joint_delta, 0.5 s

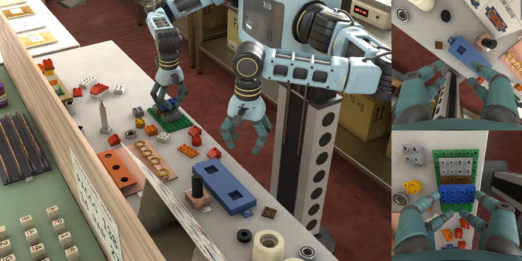R joints 54 43 -70 123 -115 98 73, 367 -122 65, 0 0 -100, -100 1 0, 57, tips 19 -36 131, 19 38 131, -19 12 127, -19 -13 127. L joints 103 81 -96 122 -84 95 -8, 387 323 194, 0 0 -100, 64 -76 0, 44, tips 19 30 131, 19 -30 131, -19 -30 131, -19 30 131. Torso joints 757. Base. Camera 954 1110 899, -39 -72 -57, -87 49 -2

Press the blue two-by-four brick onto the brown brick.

R492520497494496489479485t500515498i500473495m500501501r500499501 Lt500500500i500500500m500500500r500500500 B500500500
